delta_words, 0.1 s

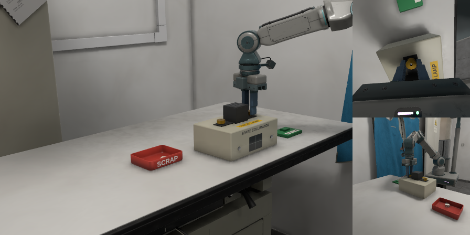R 230 317 1343, 0 100 0, 54 0 -84, 25. Camera 431, -1 24 97, 100 4 0

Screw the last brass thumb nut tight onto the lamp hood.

R right 1 down 1 cw 31 close 9
